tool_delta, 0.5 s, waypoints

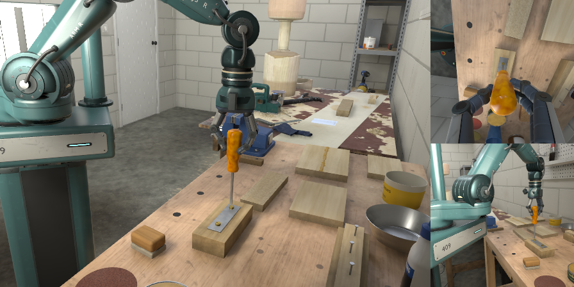R 45 231 652, 0 100 0, 97 0 -23, 19, tips 0 -17 122, 10 18 122, -10 15 122. Camera 417, 1 33 94, 100 -3 0

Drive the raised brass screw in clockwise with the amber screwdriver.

R498503500500500367485t500523490i500477490m500483493
